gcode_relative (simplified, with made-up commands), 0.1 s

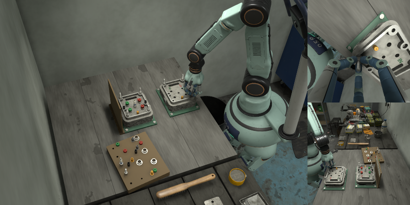R 191 -171 94, -1 1 -100, 28 -96 -1, 9, tips 0 -12 146, 10 7 146, -11 6 146. Base. Camera 791 885 1287, -24 -64 -73, -94 34 1

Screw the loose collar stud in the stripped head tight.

G91 G1 X0.0 Y0.0 Z0.0 A-0.1 B-0.2 C-11.4 S0.0
